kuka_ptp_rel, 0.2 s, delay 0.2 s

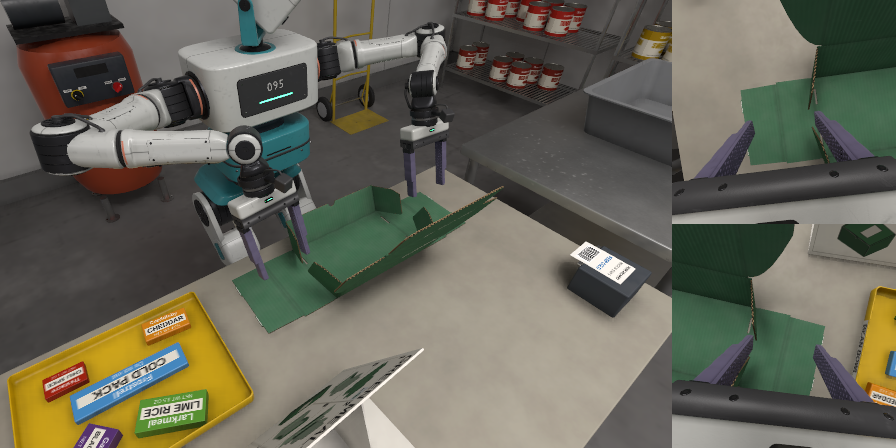R joints 108 55 -104 117 -94 76 63, 474 -217 119, 29 5 -96, 1 -100 -5, 97. L joints 107 56 -104 114 -93 75 55, 486 232 118, 29 -6 -96, -7 -100 4, 97. Torso joints 283. Base. Camera 999 -524 734, -58 49 -65, 64 76 1

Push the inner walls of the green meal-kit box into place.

R: PTP_REL {A1 -1.72, A2 -0.60, A3 -0.91, A4 -3.31, A5 2.46, A6 0.93, A7 -3.00}
R: GRIP(114.7)
L: PTP_REL {A1 -2.20, A2 -1.05, A3 -0.14, A4 -3.74, A5 2.27, A6 1.84, A7 -2.99}
L: GRIP(114.5)
SET_torso({t1 2.4})
